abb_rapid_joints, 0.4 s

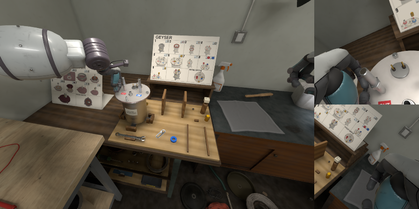R joints 142 80 -93 119 -94 73 -151, 637 -386 371, 0 1 -100, 98 19 0, 11, tips 24 36 133, 26 80 136, 9 54 93. L joints 143 63 -116 116 61 -71 79, 734 332 228, 1 0 -100, -94 -35 -1, 0, tips 23 -44 133, 29 -71 136, 9 -55 88. Torso joints 420. Base. Head 11 40. Camera 225 16 583, 76 14 -64, 19 -98 0
T_ROB_R: MoveAbsJ [142.4,80.4,-93.4,118.9,-94.0,72.7,-150.5], vmax, fine, tool0;
T_ROB_R: g_MoveTo 10.8;
T_ROB_R: Set_thumb [23.9,36.2,133.0];
T_ROB_R: Set_index [26.2,80.4,135.6];
T_ROB_R: Set_middle [8.7,54.4,93.0];
T_ROB_L: MoveAbsJ [143.1,62.9,-116.3,115.6,61.2,-70.9,79.1], vmax, fine, tool0;
T_ROB_L: g_MoveTo 0.0;
T_ROB_L: Set_thumb [22.6,-43.6,132.9];
T_ROB_L: Set_index [29.4,-70.7,135.5];
T_ROB_L: Set_middle [8.7,-54.6,87.7];
Set_torso [420.5];
Set_base [0.0,0.0,0.0];
Set_head [10.8,39.7];

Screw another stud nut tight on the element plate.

T_ROB_R: MoveAbsJ [142.4,80.3,-93.4,118.8,-94.1,72.7,-150.5], vmax, fine, tool0;
T_ROB_R: g_MoveTo 11.2;
T_ROB_R: Set_thumb [23.8,36.1,133.0];
T_ROB_R: Set_middle [8.7,54.4,92.5];
T_ROB_L: MoveAbsJ [143.0,62.8,-116.4,115.5,61.2,-70.8,79.0], vmax, fine, tool0;
T_ROB_L: Set_thumb [17.0,-53.2,131.2];
T_ROB_L: Set_index [33.4,-62.1,132.9];
T_ROB_L: Set_middle [8.7,-54.6,87.0];
